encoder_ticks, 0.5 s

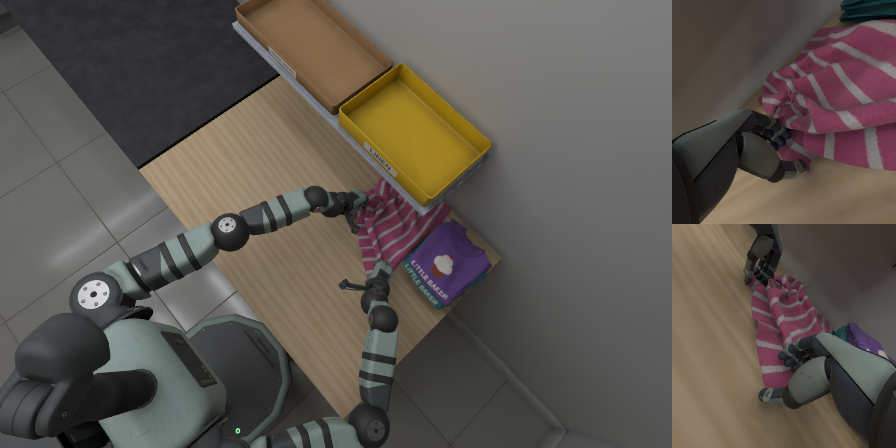R joints 75 35 105 82 54 23 -69, 613 -118 835, -1 15 -99, 97 25 3, 46, tips 12 10 105, 18 69 105, 3 69 105, -10 69 102. L joints 84 -3 94 21 49 17 -65, 719 60 833, 2 -13 -99, -99 -12 -1, 33, tips 13 -16 105, 17 -62 105, 3 -61 105, -10 -62 102. Torso joints 677. Base. Camera 331 -172 1963, 26 20 -95, 74 -67 6
2902,2446,3239,2982,2660,2310,1263,46,12,10,105,18,69,105,3,69,105,-10,69,102,3008,2015,3115,2283,2603,2240,1311,33,13,-16,105,17,-62,105,3,-61,105,-10,-62,102,677,0,0,2048

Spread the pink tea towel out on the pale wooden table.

2895,2443,3232,2973,2646,2309,1255,46,12,10,105,18,69,105,3,69,105,-10,69,102,3003,1992,3116,2234,2596,2222,1288,35,12,-16,105,17,-62,105,3,-66,107,-10,-62,102,677,0,0,2048
